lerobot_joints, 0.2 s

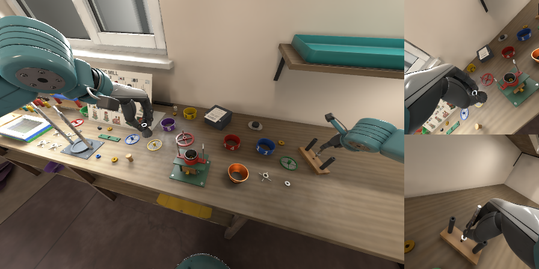R joints 82 80 -87 110 39 -74 124, 516 -499 107, 37 9 -93, 25 -97 0, 0, tips 15 36 124, 16 54 126, 7 44 66. L joints 97 52 -64 128 73 -89 54, 457 168 273, 0 0 -100, -95 32 0, 8, tips 16 -35 124, 24 -59 125, 7 -58 125. Torso joints 266. Base. Head 0 45. Camera 166 0 524, 71 0 -71, 0 -100 0
{"right_j1.pos": 82.4, "right_j2.pos": 79.7, "right_j3.pos": -86.9, "right_j4.pos": 109.5, "right_j5.pos": 39.1, "right_j6.pos": -74.5, "right_j7.pos": 124.4, "right_grip.pos": 0, "right_thumb_x.pos": 15.0, "right_thumb_y.pos": 35.9, "right_thumb_z.pos": 124.3, "right_index_x.pos": 16.2, "right_index_y.pos": 54.4, "right_index_z.pos": 126.0, "right_middle_x.pos": 6.5, "right_middle_y.pos": 43.7, "right_middle_z.pos": 66.1, "left_j1.pos": 97.0, "left_j2.pos": 52.4, "left_j3.pos": -64.3, "left_j4.pos": 128.3, "left_j5.pos": 73.1, "left_j6.pos": -89.0, "left_j7.pos": 54.3, "left_grip.pos": 9, "left_thumb_x.pos": 15.5, "left_thumb_y.pos": -35.1, "left_thumb_z.pos": 124.2, "left_index_x.pos": 23.6, "left_index_y.pos": -58.8, "left_index_z.pos": 125.1, "left_middle_x.pos": 6.6, "left_middle_y.pos": -58.0, "left_middle_z.pos": 124.8, "t1.pos": 266.4, "forward.pos": 0.0, "left.pos": 0.0, "turn_left.pos": 0.0, "pan.pos": 0.0, "tilt.pos": 45.0}

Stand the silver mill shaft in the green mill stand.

{"right_j1.pos": 84.1, "right_j2.pos": 79.5, "right_j3.pos": -85.0, "right_j4.pos": 112.0, "right_j5.pos": 40.9, "right_j6.pos": -76.7, "right_j7.pos": 121.4, "right_grip.pos": 0, "right_thumb_x.pos": 15.3, "right_thumb_y.pos": 42.3, "right_thumb_z.pos": 122.8, "right_index_x.pos": 17.2, "right_index_y.pos": 47.8, "right_index_z.pos": 123.9, "right_middle_x.pos": 6.5, "right_middle_y.pos": 43.7, "right_middle_z.pos": 65.9, "left_j1.pos": 97.0, "left_j2.pos": 52.4, "left_j3.pos": -64.3, "left_j4.pos": 128.3, "left_j5.pos": 73.1, "left_j6.pos": -89.0, "left_j7.pos": 54.2, "left_grip.pos": 0, "left_thumb_x.pos": 16.0, "left_thumb_y.pos": -42.9, "left_thumb_z.pos": 121.7, "left_index_x.pos": 22.7, "left_index_y.pos": -54.0, "left_index_z.pos": 123.8, "left_middle_x.pos": 6.5, "left_middle_y.pos": -55.3, "left_middle_z.pos": 123.6, "t1.pos": 266.5, "forward.pos": 0.0, "left.pos": -0.1, "turn_left.pos": 0.0, "pan.pos": 0.1, "tilt.pos": 45.0}
